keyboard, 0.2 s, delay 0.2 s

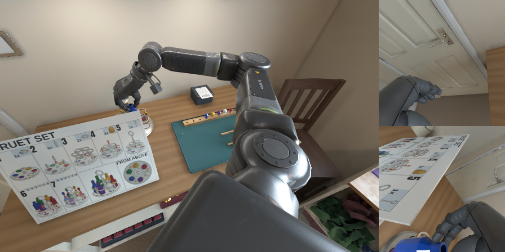R -222 370 446, -12 96 27, -91 0 -41, 13, tips 15 33 125, 24 60 125, 6 62 125, -10 42 56, -22 42 51. L -578 145 79, 0 100 0, 81 0 -59, 96, tips 15 12 123, 21 -106 124, 4 -106 125, -13 -107 122, -28 -104 102. Base. Head -54 46. Camera 602, 2 73 68, 100 -2 0

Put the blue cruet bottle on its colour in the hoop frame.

R> a36 f3 w20 q1 x13
